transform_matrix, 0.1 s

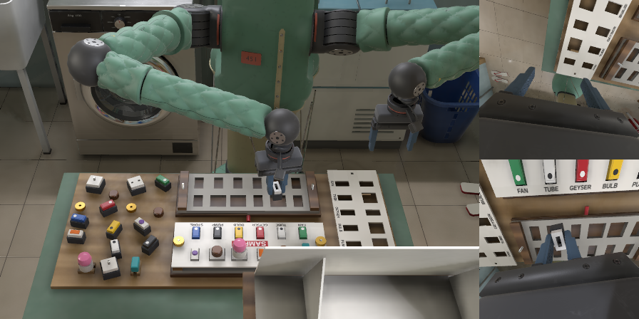R 698 48 105, 0 0 -100, 25 -97 0, 23. L 592 343 181, 0 0 -100, 7 -100 0, 90. Base. Camera 1801 -2 1232, -73 -3 -68, -6 100 2
right matrix: 0.969 0.249 -0.002 0.698 0.249 -0.969 -0.001 0.048 -0.002 0.001 -1.000 0.105; gripper: 0.023
left matrix: 0.997 0.075 -0.004 0.592 0.075 -0.997 0.000 0.343 -0.004 -0.001 -1.000 0.181; gripper: 0.090
base: 0.000 0.000 0.000

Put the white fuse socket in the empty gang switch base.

right matrix: 0.993 0.120 0.001 0.679 0.120 -0.993 -0.002 0.095 0.001 0.002 -1.000 0.096; gripper: 0.014
left matrix: 0.997 0.074 -0.004 0.592 0.074 -0.997 0.001 0.343 -0.004 -0.001 -1.000 0.181
